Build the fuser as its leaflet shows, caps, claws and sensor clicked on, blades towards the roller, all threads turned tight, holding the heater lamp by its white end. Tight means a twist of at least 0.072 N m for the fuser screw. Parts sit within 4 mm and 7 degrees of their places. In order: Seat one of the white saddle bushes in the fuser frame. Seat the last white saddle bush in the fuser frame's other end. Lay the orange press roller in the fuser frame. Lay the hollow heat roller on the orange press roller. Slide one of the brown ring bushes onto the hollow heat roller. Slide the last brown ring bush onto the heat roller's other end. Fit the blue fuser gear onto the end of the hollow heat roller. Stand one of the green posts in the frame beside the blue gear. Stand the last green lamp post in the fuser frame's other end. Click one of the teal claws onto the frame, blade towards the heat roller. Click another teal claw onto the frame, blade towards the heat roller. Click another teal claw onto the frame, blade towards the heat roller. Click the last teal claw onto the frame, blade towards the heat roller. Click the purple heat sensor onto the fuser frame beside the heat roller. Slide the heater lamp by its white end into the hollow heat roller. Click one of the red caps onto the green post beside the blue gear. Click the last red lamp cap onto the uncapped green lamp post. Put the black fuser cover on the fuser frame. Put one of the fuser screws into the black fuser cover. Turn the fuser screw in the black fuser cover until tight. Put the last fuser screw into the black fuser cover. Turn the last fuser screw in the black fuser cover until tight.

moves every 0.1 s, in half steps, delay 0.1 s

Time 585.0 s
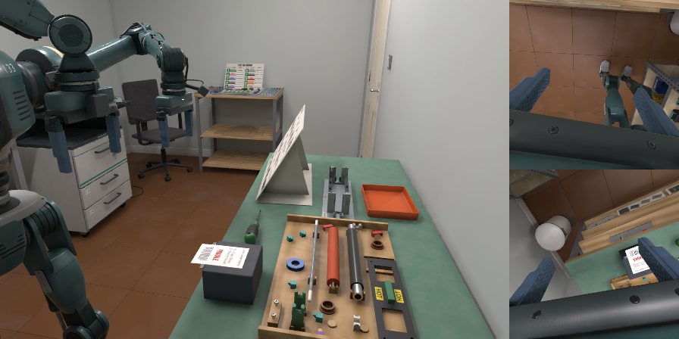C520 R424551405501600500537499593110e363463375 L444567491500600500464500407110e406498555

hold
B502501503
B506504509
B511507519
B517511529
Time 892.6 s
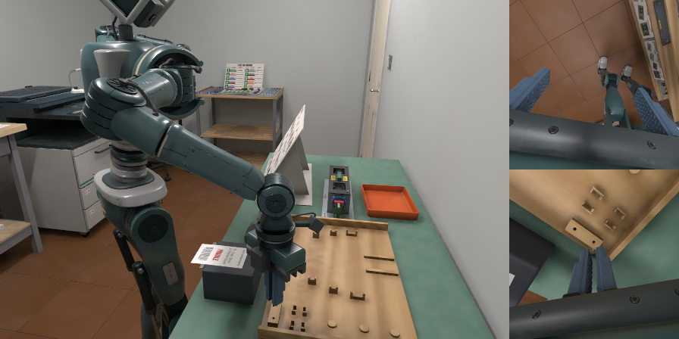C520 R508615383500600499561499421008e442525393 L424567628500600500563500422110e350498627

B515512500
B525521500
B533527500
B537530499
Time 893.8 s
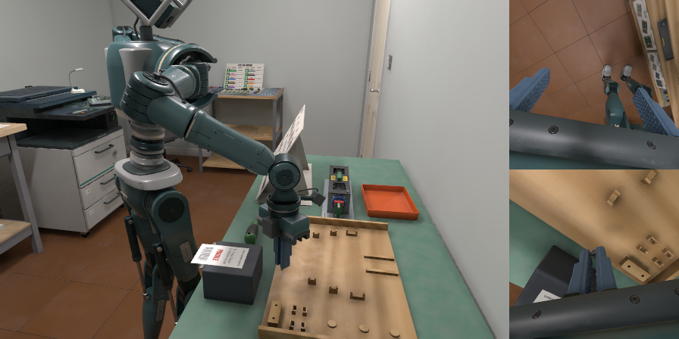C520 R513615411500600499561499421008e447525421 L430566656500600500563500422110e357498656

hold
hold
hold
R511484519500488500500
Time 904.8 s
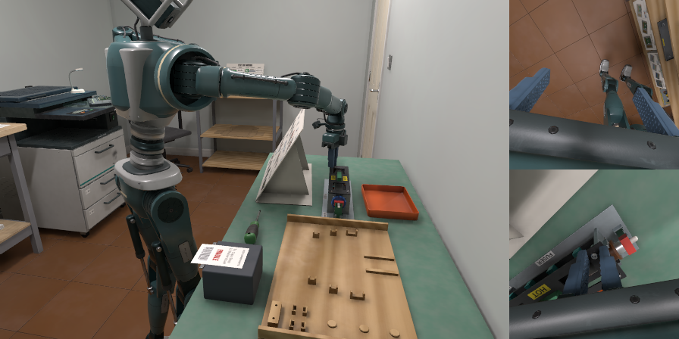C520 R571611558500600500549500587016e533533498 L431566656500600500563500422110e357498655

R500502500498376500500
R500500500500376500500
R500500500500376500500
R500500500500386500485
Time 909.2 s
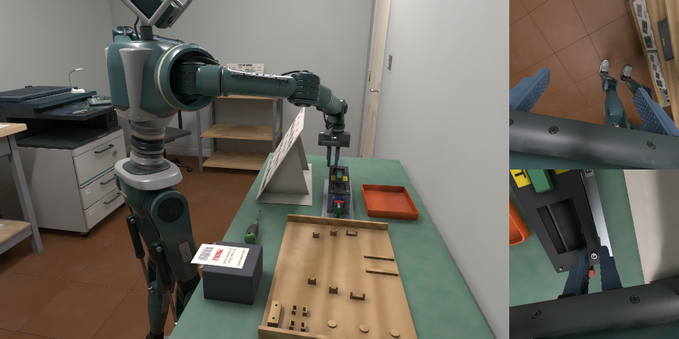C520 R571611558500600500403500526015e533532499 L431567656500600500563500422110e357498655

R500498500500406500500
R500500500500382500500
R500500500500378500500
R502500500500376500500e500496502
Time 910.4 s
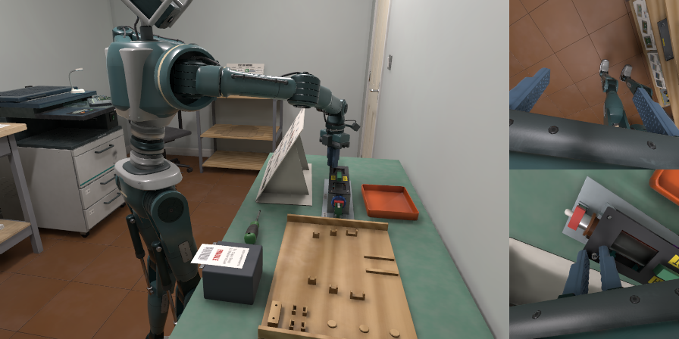C520 R571611558500600500558500419015e533533498 L431567656500600500563500422110e357498655

R500500500500376500500e500496502
R500500500500376500500
R500500500500376500500
R498500500500376500500
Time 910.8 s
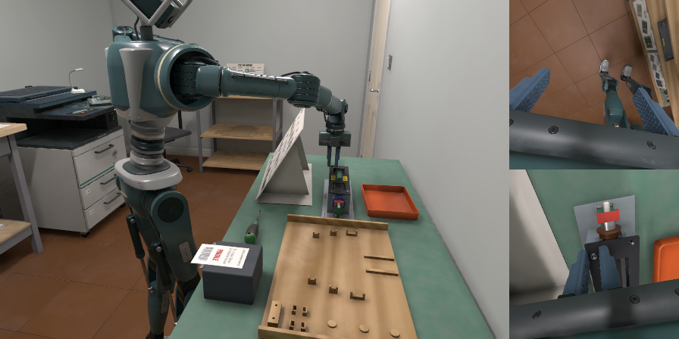C520 R571611558500600500600500494015e533533498 L431567656500600500563500422110e357498655

R500500500500376500500
R500500500500376500500
R500500500500378500500
R500500500500378500500
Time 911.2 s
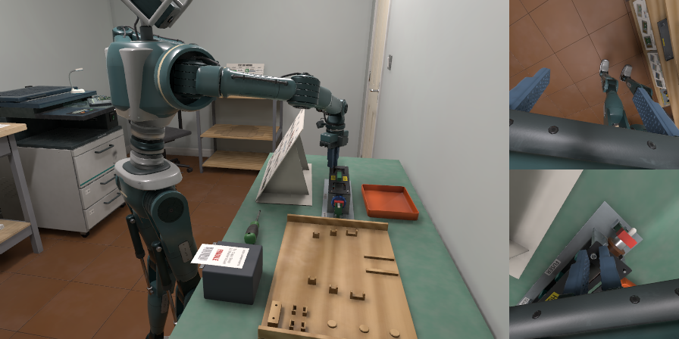C520 R571611558500600500567500574015e533533498 L431567656500600500563500422110e357498655

R500500500500376500500e500496502
R500500500500376500500
R500500500500376500500
R500500500500376500500
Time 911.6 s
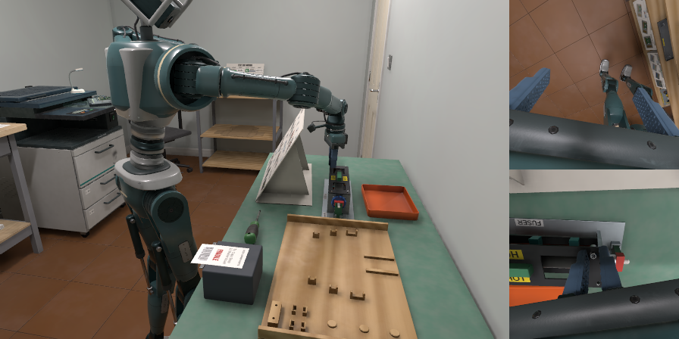C520 R571611558500600500485500599015e533533498 L431567656500600500563500422110e357498655

R500500500500384500485
R502500500500426500500
hold
R500500500500496498500
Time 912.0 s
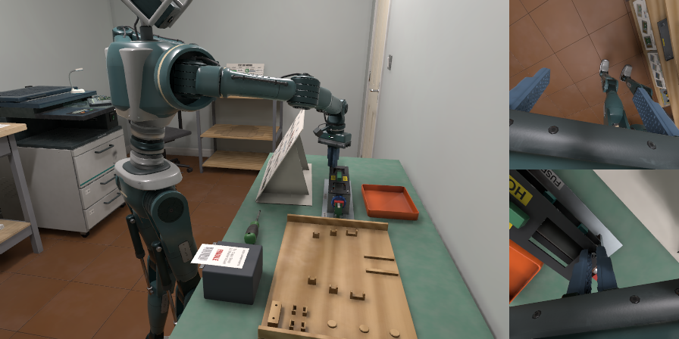C520 R571611558500600500427500569008e533534498 L431567656500600500563500422110e357498655

R500500500500508498500
R500500500500550500500
R500500500500594500500
R500500502500618500500e500494504
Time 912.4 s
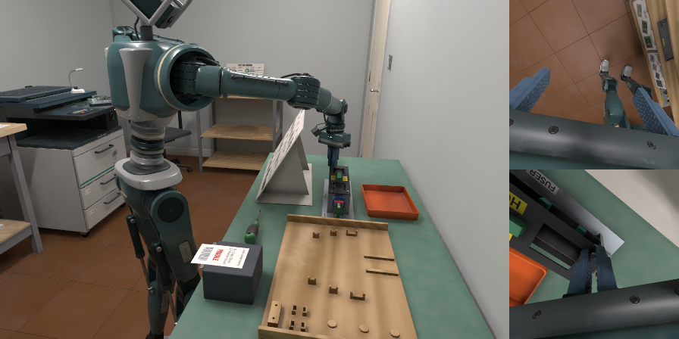C520 R571611558500600500445500583008e533534498 L431567656500600500563500422110e357498655

R500500502500624500500
R500500502500624500500
R500500502502624500500
R500500502502622500500
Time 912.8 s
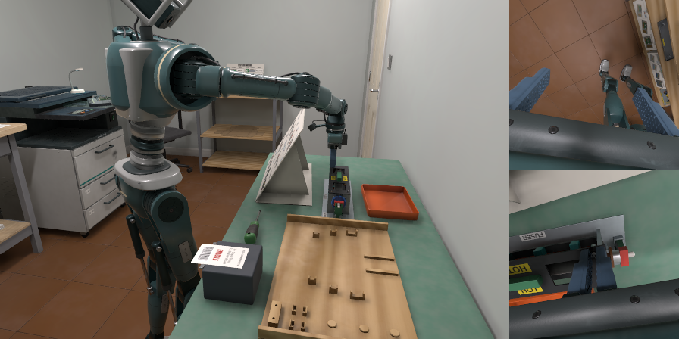C520 R571611558500600499530501595008e533533498 L431567656500600500563500422110e357498655

R500500502502624500500
R500500502502624500500
R500500502502624500500e500494500
R500502502502622500500
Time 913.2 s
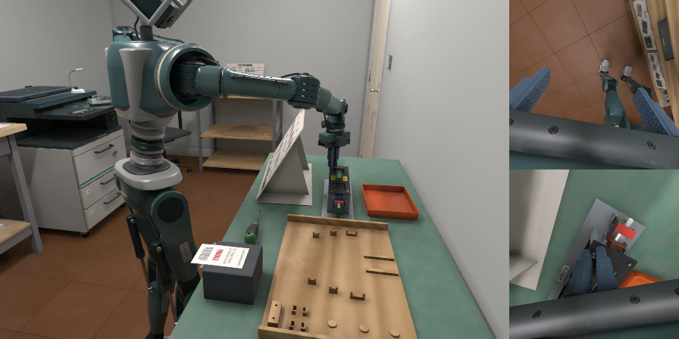C520 R571611558500600500593500537008e533534498 L431567656500600500563500422110e357498655

R500502502500624500500
R500502502500624500500
R500502502500624500500
R500502502500622498500
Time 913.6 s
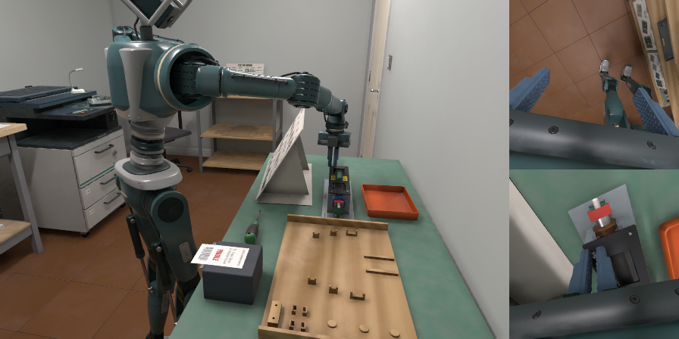C520 R571611558500600500587500451008e533533498 L430567656500600500563500422110e357498655

R502502502500624498500
R502502502502624500500e500494502
R502502502502624500500
R502502502500624500500
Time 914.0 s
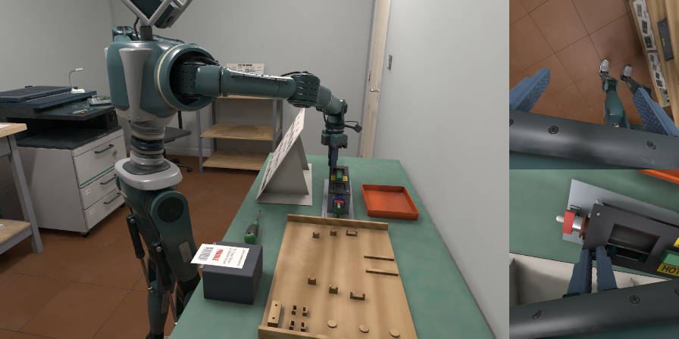C520 R571611558500600500516500401008e533533498 L430567656500600500563500422110e357498655

R502502502500624500500
R502502502500624500500
R502502502500622498500
R502502502500622498500
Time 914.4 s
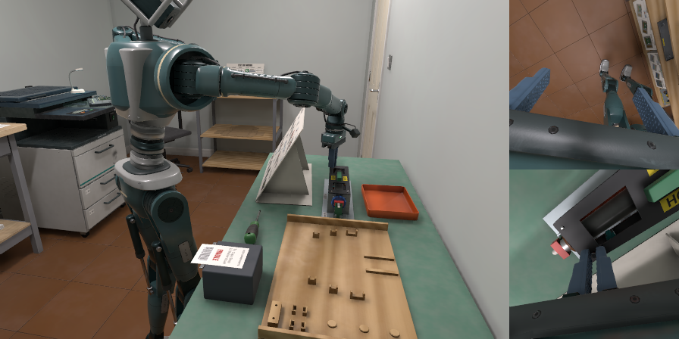C520 R571611558500600500433500425008e533532498 L430567656500600500563500422110e357498655

R502502500500624500500
R502502500502624500500e500494502
R500502500502616500500
R500502500500574500500
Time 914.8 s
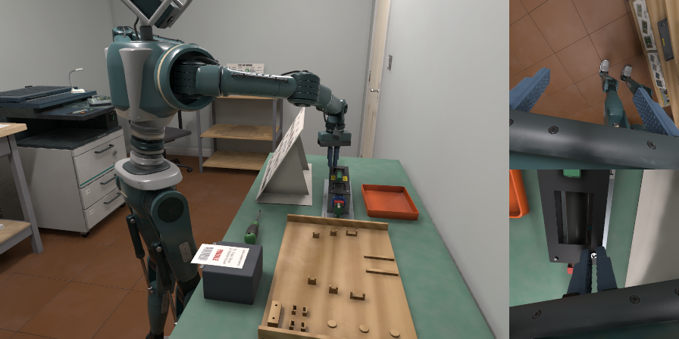C520 R571611558500600500400500504008e533532499 L430567656500600500563500422110e357498655

R500502500500528500500
hold
R500502500500500500500
R500502500500500500510
R500502500500500500507
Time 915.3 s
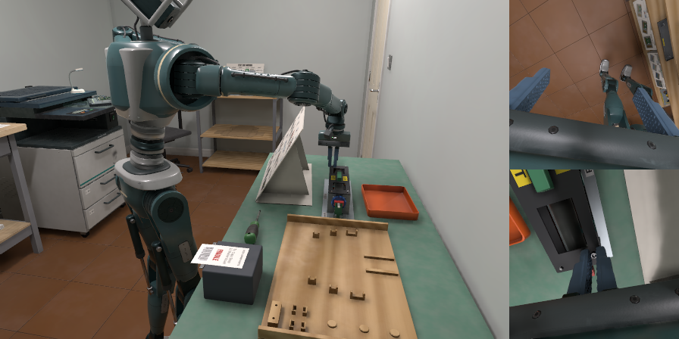C520 R571611558500600500403500526008e533531499 L430567656500600500563500422110e357498655

hold
hold
R500500500500492500500
R500500500500450500500
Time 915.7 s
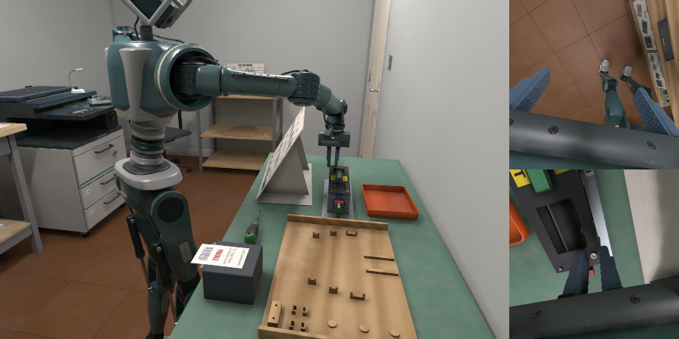C520 R571611558500600500404500526015e533532499 L430567656500600500563500422110e357498655

R500500500500406500500
R502500500500382500500
R502500500500378500500
R500500500500376500500
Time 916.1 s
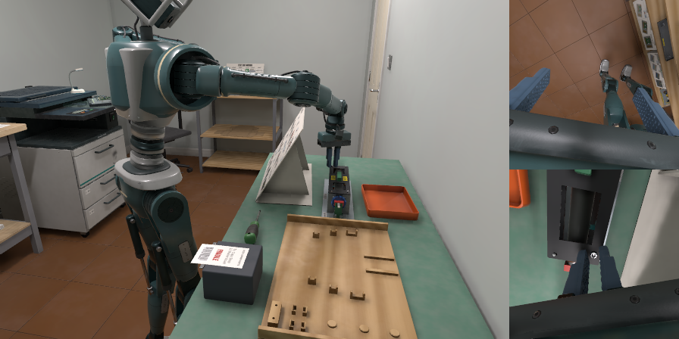C520 R571611558500600500404500471015e533532498 L430567656500600500563500422110e357498655

R500500500500376498500
R500500500500376498500
R500500500500376500500e500496502
R500500500498376500500
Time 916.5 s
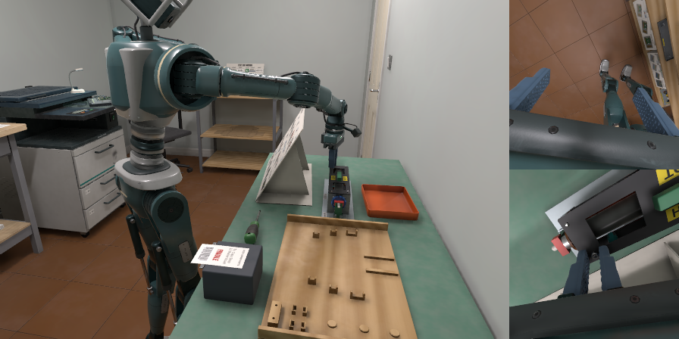C520 R571611558501600500463500407015e533533498 L431567656500600500563500422110e357498655

R502500500500378500500
R500500500500378500500
R500500500500376500500
R498500500500376500500
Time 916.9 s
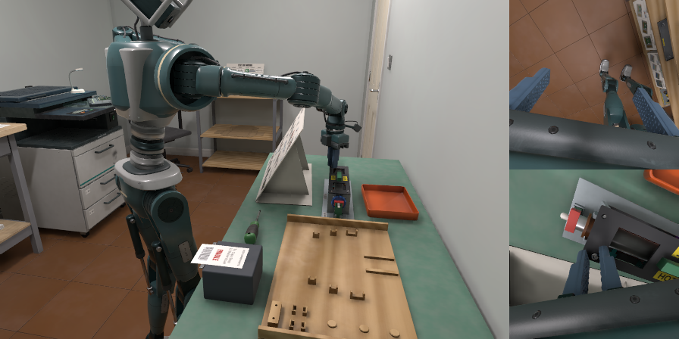C520 R571611558500600500548500412015e533533498 L431567656500600500563500422110e357498655

R500502500500376500500
R500500500500376500500
R500500500500376500500
R500500500500378500500e500496502
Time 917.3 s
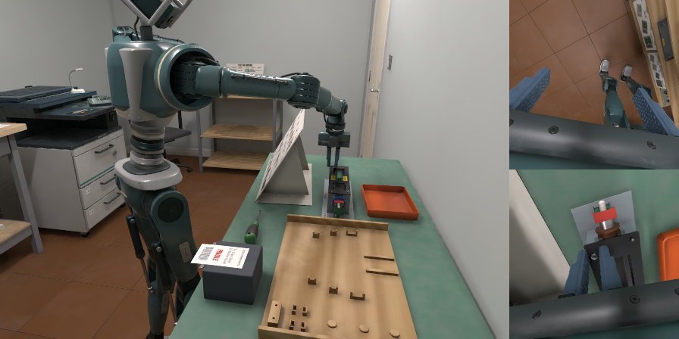C520 R571611558500600500599500483015e533534498 L430567656500600500563500422110e357498655

R500500500500378500500
R500500500500376500500
R500500500500376500500
R500500500500376500500
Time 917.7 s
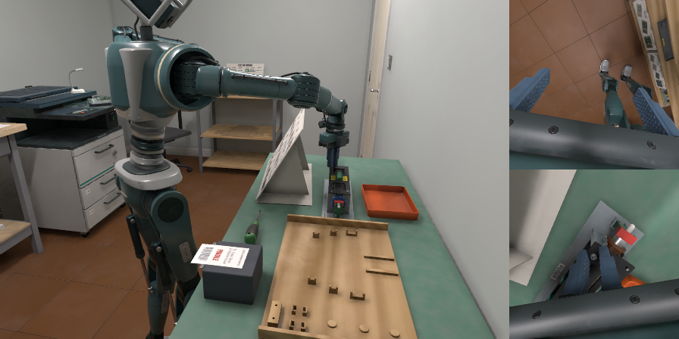C520 R571611558500600500575500566015e533533498 L430567656500600500563500422110e357498655

R500500500500376500500
R500500500500376500500
R502500500500376500500
R502500500500376500500e500494502
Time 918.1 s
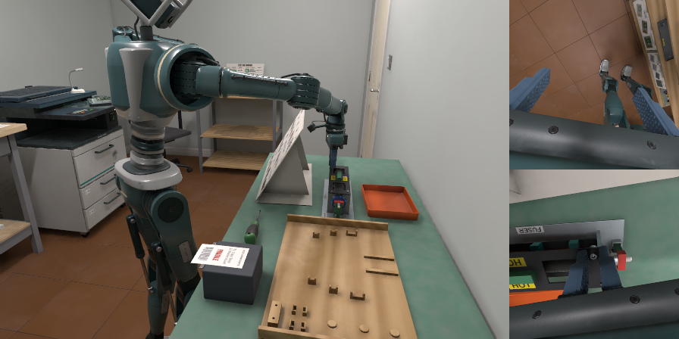C520 R571611558500600500496500600015e533534498 L431567656500600500563500422110e357498655

R500500500500384500485
R500500500500426498500
hold
R500500500500496500500
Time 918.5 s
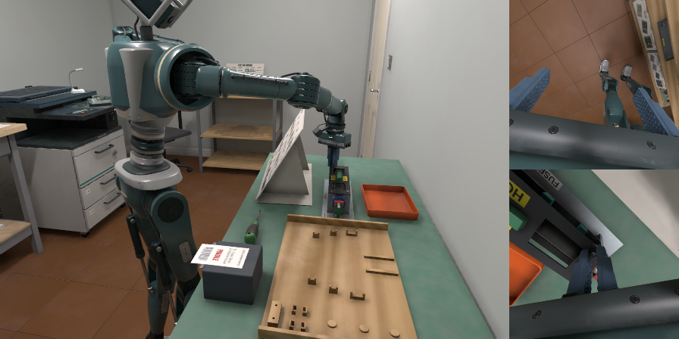C520 R571611558500600500428500570009e533533498 L431567656500600500563500422110e357498655

R500500500498508500500
R500500500500550500500
R500500500500594500500
R498500500500618500500
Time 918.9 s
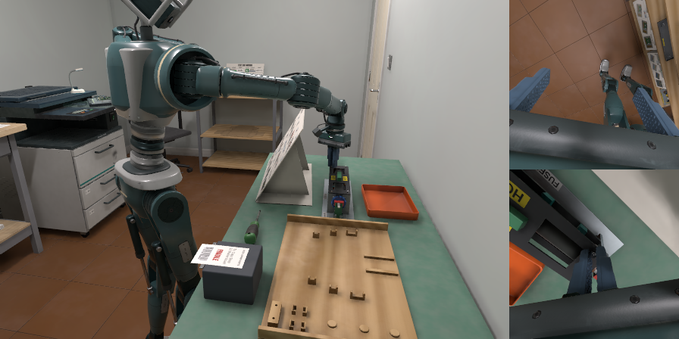C520 R571611558501600499437501578008e533533498 L431567656500600500563500422110e357498655

R498502500500622500500
R498502502502624500500
R498502502502624500500
R498502502502624500500e500494502
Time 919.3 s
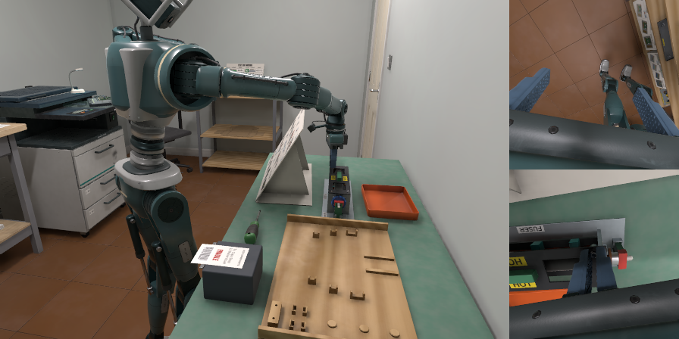C520 R571611558501600499519501598008e533534498 L431567656500600500563500422110e357498655

R498502502502624500500
R498502502502624500500
R498502504502622500500
R500502504502622500500
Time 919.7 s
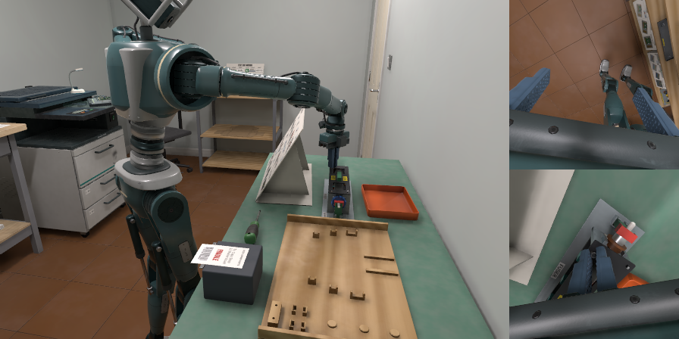C520 R571611558500600499588500547008e533533498 L431567656500600500563500422110e357498655

R500502504502624500500
R500502504502624500500
R500502504502624500500
R502502504502624500500e500494504
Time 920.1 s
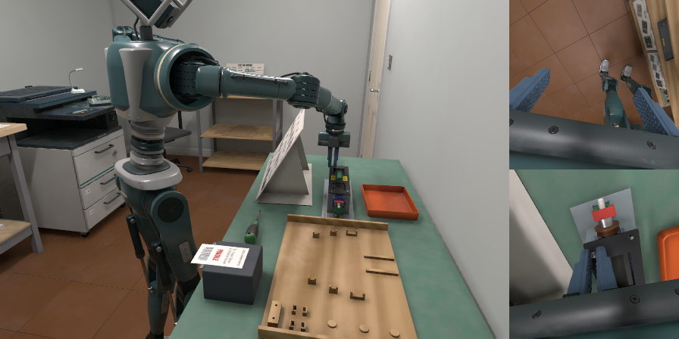C520 R571611558500600500592500461008e533533498 L430566656500600500563500422110e357498655

R502502504500624500500
R502502504500624500500
R502502502500624498500
R502502502500624498500
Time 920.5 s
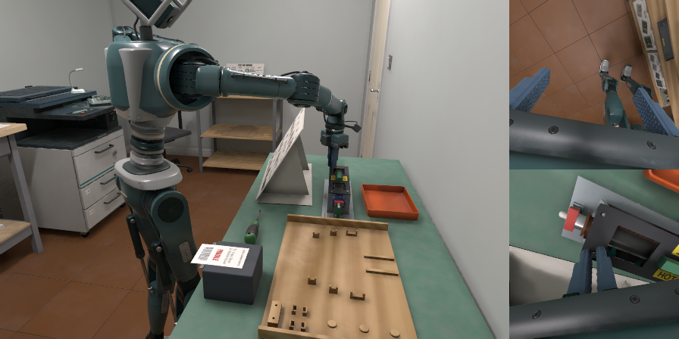C520 R571611558500600500527500404008e533533498 L430567656500600500563500422110e357498655

R502502502500624500500
R502502502500624500500
R502502502500622498500
R502502500500622498500e500494502
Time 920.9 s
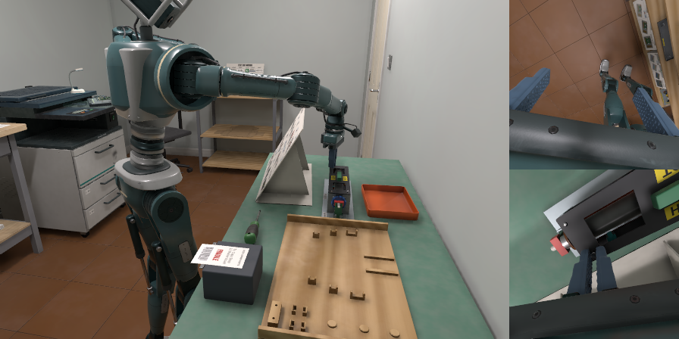C520 R571611558500600500442500418008e533533498 L430567656500600500563500422110e357498655

R502502500500624500500
R502502500500624500500
R502504500500616500500
R500504500500574500500
